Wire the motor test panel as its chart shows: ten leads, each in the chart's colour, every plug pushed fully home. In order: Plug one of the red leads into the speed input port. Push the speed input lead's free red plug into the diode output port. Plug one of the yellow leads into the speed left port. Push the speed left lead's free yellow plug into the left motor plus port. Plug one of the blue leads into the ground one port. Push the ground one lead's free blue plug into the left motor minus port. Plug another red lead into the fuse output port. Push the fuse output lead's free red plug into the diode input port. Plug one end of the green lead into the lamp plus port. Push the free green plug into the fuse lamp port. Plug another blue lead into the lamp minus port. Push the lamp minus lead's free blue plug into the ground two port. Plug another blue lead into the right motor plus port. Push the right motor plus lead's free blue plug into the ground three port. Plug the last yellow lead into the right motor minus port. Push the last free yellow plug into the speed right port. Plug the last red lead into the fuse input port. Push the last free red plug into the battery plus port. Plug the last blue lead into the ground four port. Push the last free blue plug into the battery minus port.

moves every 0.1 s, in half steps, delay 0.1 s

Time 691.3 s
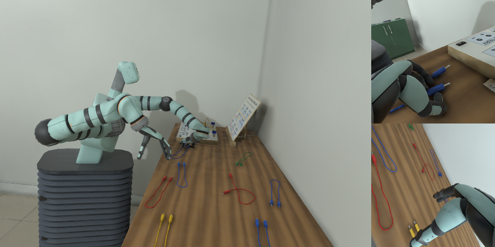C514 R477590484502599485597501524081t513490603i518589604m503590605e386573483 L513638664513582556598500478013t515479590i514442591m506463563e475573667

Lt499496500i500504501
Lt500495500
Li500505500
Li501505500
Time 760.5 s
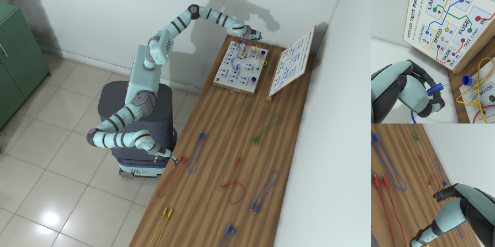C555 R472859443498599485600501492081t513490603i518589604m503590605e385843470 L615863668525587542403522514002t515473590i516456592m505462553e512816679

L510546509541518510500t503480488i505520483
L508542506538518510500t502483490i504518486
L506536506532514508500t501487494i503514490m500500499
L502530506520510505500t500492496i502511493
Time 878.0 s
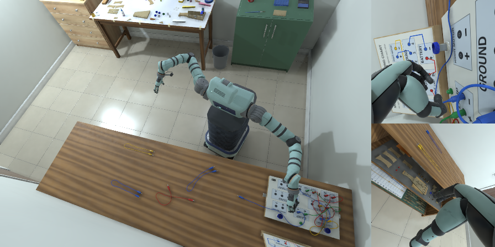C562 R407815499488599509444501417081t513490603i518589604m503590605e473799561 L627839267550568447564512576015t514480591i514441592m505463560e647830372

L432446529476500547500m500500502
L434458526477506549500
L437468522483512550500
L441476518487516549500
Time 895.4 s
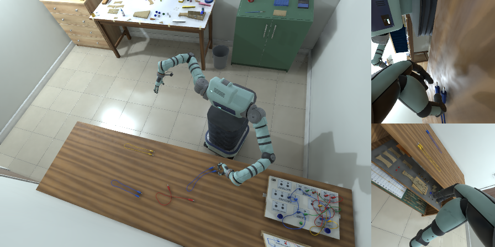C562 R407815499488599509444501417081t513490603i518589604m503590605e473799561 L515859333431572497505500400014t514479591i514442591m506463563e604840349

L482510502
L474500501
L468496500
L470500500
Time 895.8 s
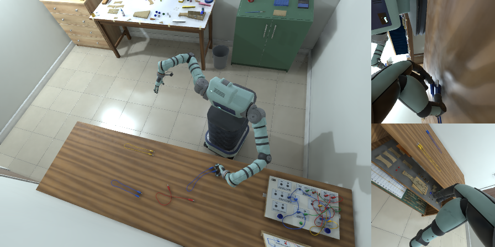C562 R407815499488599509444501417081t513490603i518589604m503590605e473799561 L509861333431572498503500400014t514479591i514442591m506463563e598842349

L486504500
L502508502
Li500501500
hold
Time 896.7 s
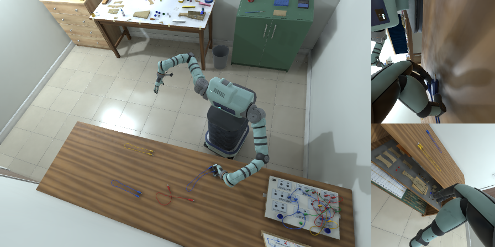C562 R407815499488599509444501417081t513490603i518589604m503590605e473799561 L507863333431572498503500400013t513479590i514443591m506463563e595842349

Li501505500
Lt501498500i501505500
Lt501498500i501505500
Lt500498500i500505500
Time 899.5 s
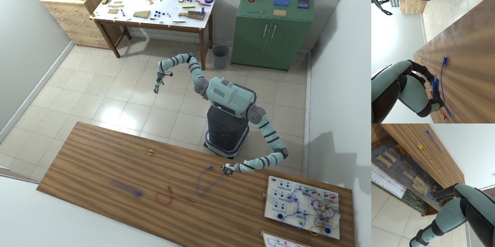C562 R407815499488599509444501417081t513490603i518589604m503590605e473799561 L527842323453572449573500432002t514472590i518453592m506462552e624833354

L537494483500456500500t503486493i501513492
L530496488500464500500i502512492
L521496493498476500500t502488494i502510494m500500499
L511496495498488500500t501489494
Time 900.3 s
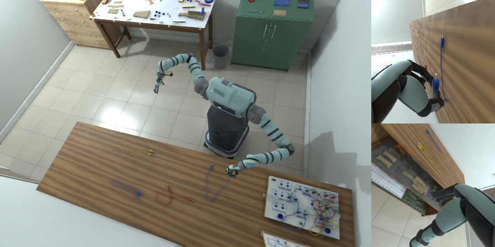C562 R407815499488599509444501417081t513490603i518589604m503590605e473799561 L535841318472571436592500460002t515472591i517453592m506462552e634829359

B501495500
B502485500
L497496504 B503475500
L493494507500500498500 B504466500
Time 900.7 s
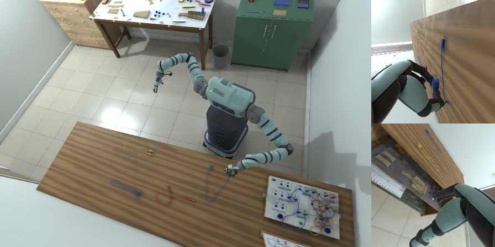C562 R405814500488599510444501417081t513490603i518589604m503590605e470799562 L532842320471572436592501460002t515472591i517453592m506462553e631829360

B505457499
B505449499
B506443500
B507439500
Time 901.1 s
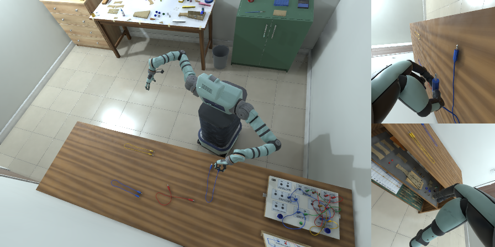C562 R385815510488599509444501417081t513490603i518589604m503590605e454799571 L513841330472572436592500460002t515472591i517453592m506462553e614828368

B508436499
B508435499
B507436500
B507437500
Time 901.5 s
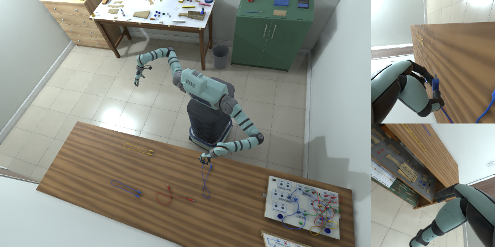C562 R359815524489599509444501417081t513490603i518589604m503590605e429799584 L487841343472572436592500460002t515472591i517453592m506462553e589828381

B507441499
B506447499
B505454500
B505462500
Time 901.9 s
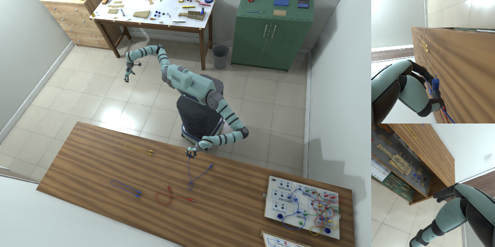C562 R336816536489599509444501417081t513490603i518589604m503590605e405799596 L464841355472572436591500460002t515472591i517453592m506462553e565828393

B504472500
B502482500
B501491500
hold
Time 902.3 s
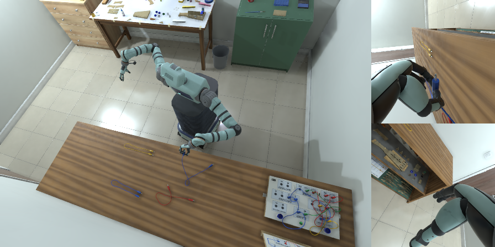C562 R326816541489599509444501417081t513490603i518589604m503590605e393799602 L454841360472572436591500460002t515472591i517453592m506462553e553829399

hold
hold
hold
hold
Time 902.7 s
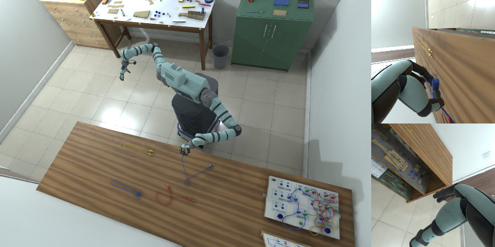C562 R327815541488599509444501417081t513490603i518589604m503590605e393799603 L454841359472572436591500460002t515472591i517453592m506462553e552828399

L510496497500488500500
L521498491500476500500
L532500486500464500500
L541502479500452500500
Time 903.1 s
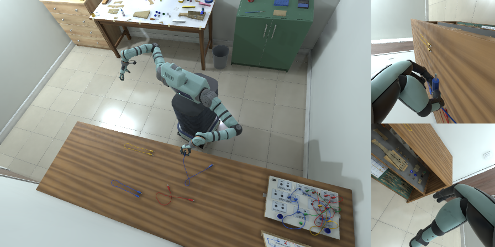C562 R327815541488599509444501417081t513490603i518589604m503590605e393799603 L457842358480572434596500472002t515472591i517453592m506462553e554827400

L541506479500448500500t503488494i501511493e505506507
L541508477498446500500t503486492i502513491
L542510475498446500500t503483491i502515490
L541514477500446500500t502481488i504516489
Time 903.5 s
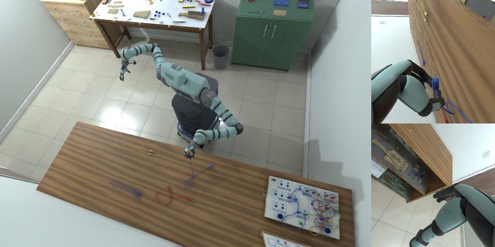C562 R327815541488599509443501418081t513490603i518589604m503590605e393799603 L467844352508572431599500511002t517473591i515453591m506462553e556828402

L541518477500444500500t501479486i504517487
L539522477498446498500t502477484i505519485
L535526478498448498500
L531532482500450500500
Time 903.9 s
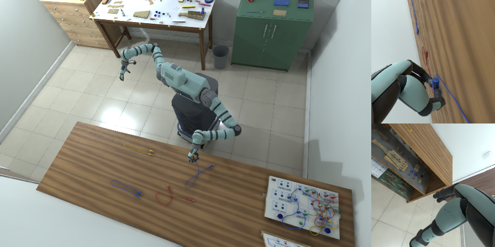C562 R327815541488599509444501417081t513490603i518589604m503590605e393799603 L477849347535572440586500551002t517472591i515453591m506462553e553831401

L526534485500456500500
L520534487500462498500
L513532492500470498500
L509532495500480498500
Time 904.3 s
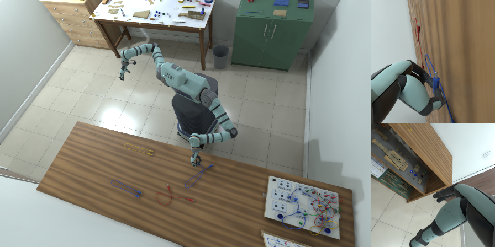C562 R327815541488599509444501417081t513490603i518589604m503590605e393799603 L483857344552572454566500575001t518472591i516453591m506462553e546838399

L506526499500490500500t499480486i504517487
L504520501500496500500t498484490i503514491m500500499
L502510500t497488493i502510494m500500498
Lt497490494i502509495m500500499
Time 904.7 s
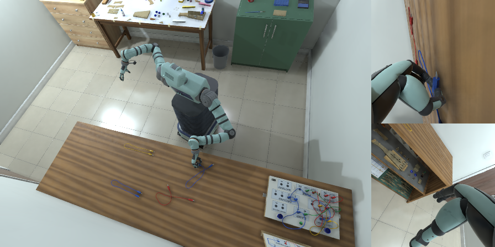C562 R327815541488599509444501417081t513490603i518589604m503590605e393799603 L484862344556572458560500580001t518472591i516453591m506462552e544843400

Lt498488492i502511493
Lt499488493
Lt500489494i500511493
Lt501491496i500509495
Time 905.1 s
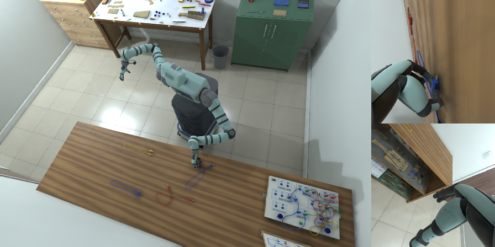C562 R327815541488599509444501417081t513490603i518589604m503590605e393799603 L483862344556572458560500580002t514472590i517453592m506462552e543843400

Lt501497499i500503499
L502496502t501501500i501500500
Lt501501500i501499500
Lt501502500i501498500
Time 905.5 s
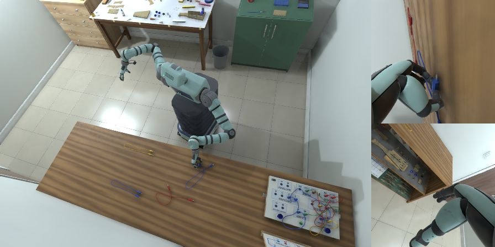C562 R327815541488599509444501417081t513490603i518589604m503590605e393799603 L484862344556572458560500580003t514473590i517452592m506462552e543843400

Lt500502500i500497500
L500494502t500506500i500492500m500501502
L495482505t500506501i499492499m500501505
L489470511t500503500i498494499m500502506
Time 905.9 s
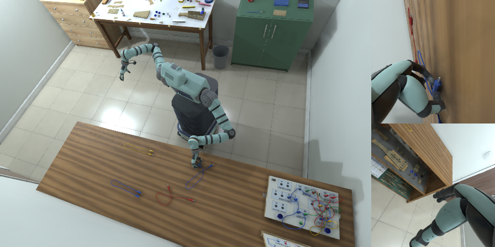C562 R327815541488599509444501417081t513490603i518589604m503590605e393799603 L483862344556572458560500580010t514477590i517446592m506462553e543843400

L480464517m500501506
L473466521i498499500m499500505
L471468522m499500504
L475470523
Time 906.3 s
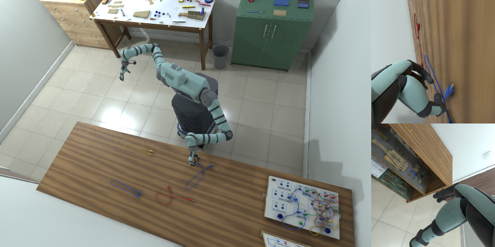C562 R327815541488599509443501418081t513490603i518589604m503590605e393799603 L478855348555572458560500580013t514479590i515442591m505464560e538844398

L486482514m500500502
hold
hold
L502496500
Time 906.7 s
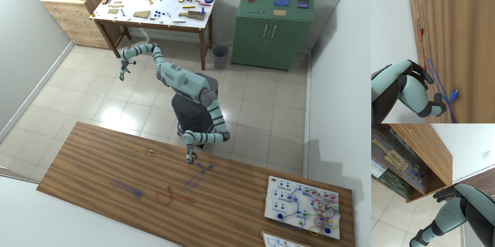C562 R327815541488599509444501417081t513490603i518589604m503590605e393799603 L475852350556572458560500580013t514479590i514442591m505464562e533846397

L502494500
L504480499502500502500
L507466495505502507500
L513462490514504518500
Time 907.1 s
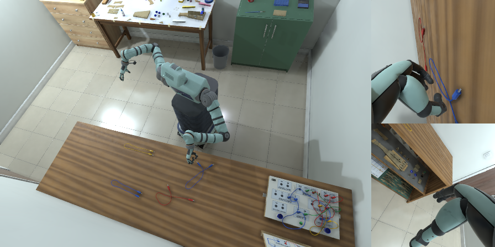C562 R327815541488599509444501417081t513490603i518589604m503590605e393799603 L475849349554573459561500580013t514479590i514442591m505464562e533846396

L520464485522506529500
L522470483529508536500
L525476481531510538500
L525482479531510538500
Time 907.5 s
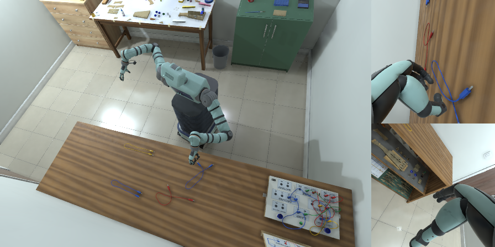C562 R327815541488599509444501417081t513490603i518589604m503590605e393799603 L479843346534590472565500576013t514479590i514442591m505464562e537842396

L523486479533508537500e509506505
L523490479533508537500e499508504
L523496479534508535500e500506502
L523500481534508535500e496504499
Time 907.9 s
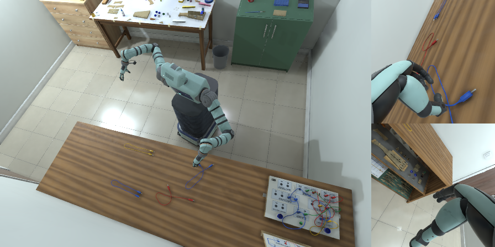C562 R327815541488599509444501417081t513490603i518589604m503590605e393799603 L483841342505600496570500571013t514479590i514442591m505464562e541842398

L520506483536508535500e492502497
L520510483536508533500e491498495
L518514484536508531500e487496492
L516518486536508531500
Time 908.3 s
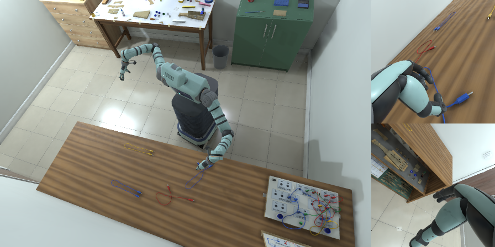C562 R327815541488599509444501417081t513490603i518589604m503590605e393799603 L486843339479595524575500566013t514479590i514442591m505464562e540842398

L514524488534508531500
L509530493533508527500
L504534499529506522500
L499530504518504515500
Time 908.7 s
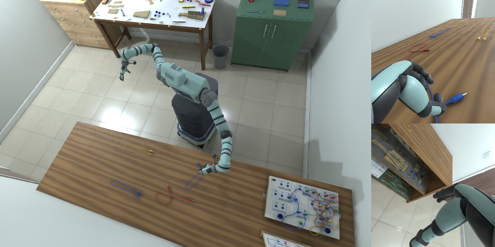C562 R327815541488599509444501417081t513490603i518589604m503590605e393799603 L488849337462578550579500561013t514479590i514442591m505464562e536841395

L499524506509502507500
L499514506
hold
hold
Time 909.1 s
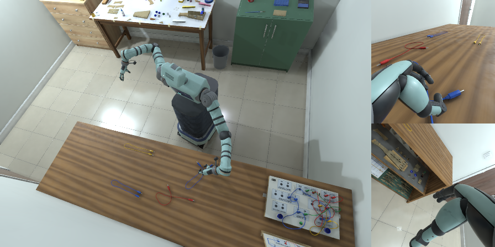C562 R327815541488599509444501417081t513490603i518589604m503590605e393799603 L487854338458572556580500560013t514479590i514442591m505464562e535843396

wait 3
L500496502
hold
hold
L485512524500492500500
L472528545500486500500e510562544
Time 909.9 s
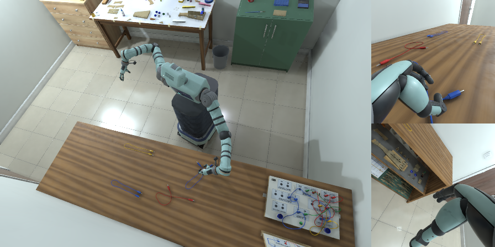C562 R327815541488599509444501417081t513490603i518589604m503590605e393799603 L487854338458572555579500561013t514479590i514442591m505464562e535843396

L474528543e503556539
L480522532
L485520520
L490516513
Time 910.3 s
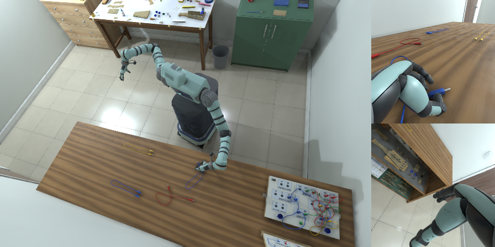C562 R327815541488599509444501417081t513490603i518589604m503590605e393799602 L481861347455572552576500565013t514479590i514442591m505464562e536854404

L495512507
L499508504
L502502502500498500500
L502500502
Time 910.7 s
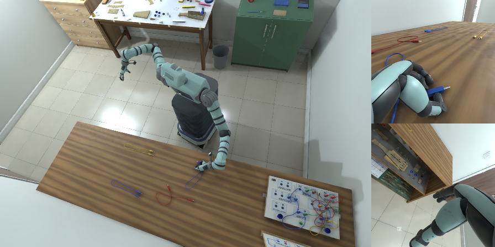C562 R327815541488599509444501417081t513490603i518589604m503590605e393799602 L480863348455572552576500565013t514479590i514442591m505464562e536856405

hold
hold
hold
Lm500499500
Lt500495500i500505500
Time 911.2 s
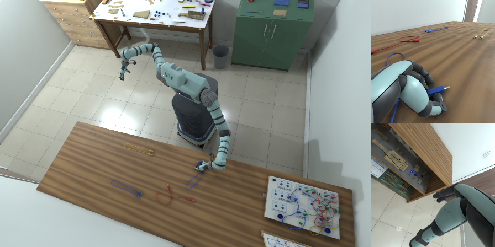C562 R327815541488599509444501417081t513490603i518589604m503590605e393799602 L480863348455572552575500566013t515479590i514442591m505464562e536857406

hold
Lt500497500
Lt499502500i500504500m500501500
Li500504501
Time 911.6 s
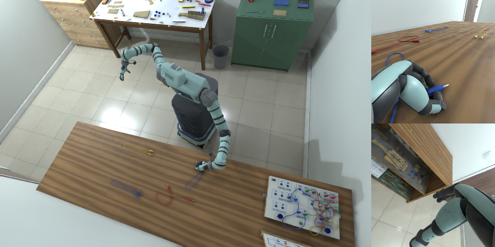C562 R327815541488599509444501417081t513490603i518589604m503590605e393799602 L480863348455572552575500566009t515476591i515446591m505463562e536857406

Li500504500
Li500505500
Li501505500
Li501505500
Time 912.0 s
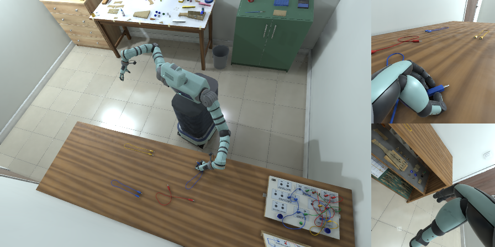C562 R327815541488599509444501417081t513490603i518589604m503590605e393799602 L480863348455572552575500566008t515478590i515450592m505464562e536857406

Li501505500
Li500505499
Lt500492498i501507496m500500499
Lt501483493i503513490m500500498
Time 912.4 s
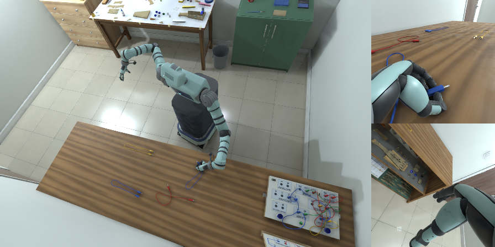C562 R327815541488599509444501417081t513490603i518589604m503590605e393799602 L480864348455572552575500566005t515478590i516455592m505464562e536857406

Lt502477488i504517485m500500497
hold
Lt502477487i505520484m500500497
hold
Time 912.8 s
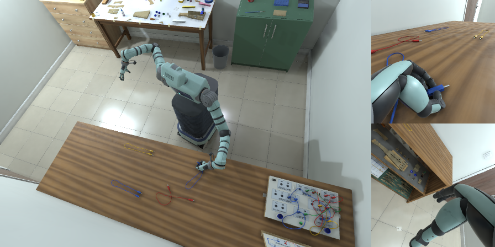C562 R327815541488599509444501417081t513490603i518589604m503590605e393799602 L480864348455572552575500566002t515475590i516456591m505463560e536857406

Lt502478486i505520482m500500497
hold
L500488500
L500466500m500500498
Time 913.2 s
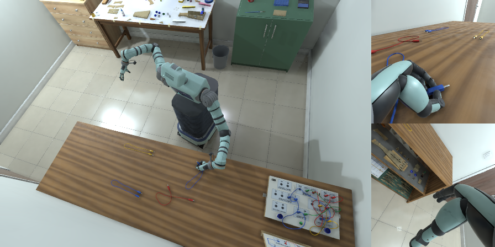C562 R327815541488599509444501417081t513490603i518589604m503590605e393799602 L480863348455572552575500566002t515474591i516455592m505463557e536857406

L509436493498502500500t502481488i505520483m500500498
L520408485495502495500t501485491i504517486m500500498e512446467
L532396474485502488500t501489494i503513490m500500498e511428459
L546398460474502480500t501491495i503512492m500500498e512414455
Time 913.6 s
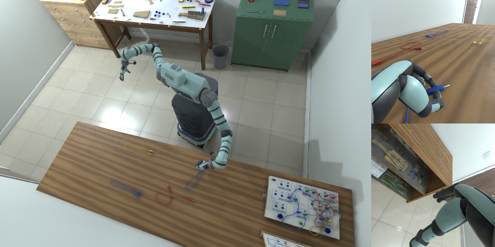C562 R327815541488599509444501417081t513490603i518589604m503590605e393799603 L482851346456574551576500565001t515473591i516455593m505463555e539849401

L560408445467504473500m500499498e506412458
L569424437462504469500t501489494i503514490
L573440433458504466500t501486492i504516488
L576454431456506466500t501484491i504517486
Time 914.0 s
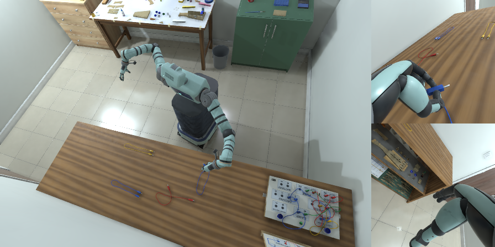C562 R327815541488599509444501417081t513490603i518589604m503590605e393799602 L495832333473591533578500563002t515474590i516455593m505462552e540830392

L569470438460504468500t502482489i505519484
L550482454469502476500t502480488i505520482
L530490474482502485500t503479487i506521481
L513496490
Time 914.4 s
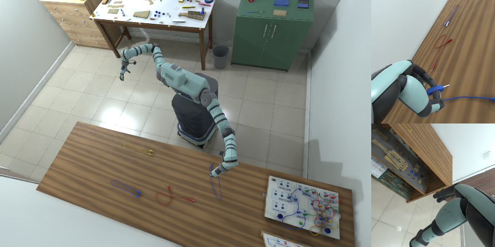C562 R327815541488599509444501417081t513490603i518589604m503590605e393799602 L510825319495600506580500560002t515474590i516455592m505462552e538820389

L504498499496500497500t502481488i505520483e492506499
Lt501485491i504517486
Lt501489494i503513490m500500499
Lt501491495i503512491
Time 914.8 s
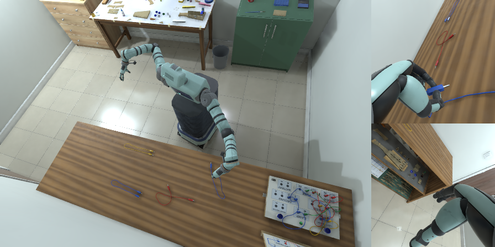C562 R327815541488599509444501417081t513490603i518589604m503590605e393799603 L512825317498600503580500560002t515473591i516455593m505462552e537820389

B503502503
Lm500500501 B511508511
B522516522
B531523533
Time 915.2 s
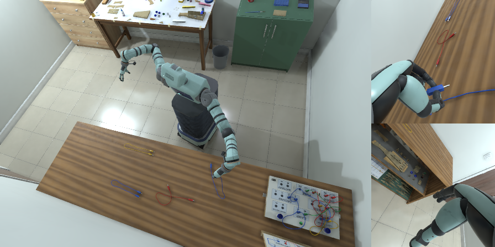C562 R326816537488599508445501417081t513490603i518589604m503590605e391799598 L515823317498600502579500561002t515474590i516455592m505462551e539820387

B539530541
B544534546
B546536549
B544535548
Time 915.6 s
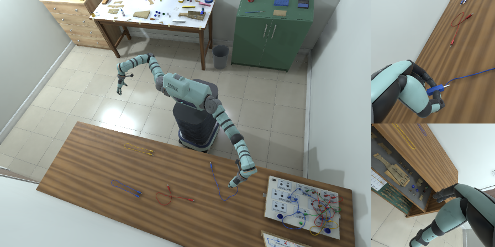C562 R327815497487599508455501411081t513490603i518589604m503590605e384799567 L540825301498600503571500570002t515474590i516455592m505462552e556820375

B540531543
B533526535
B524519525
B513510514
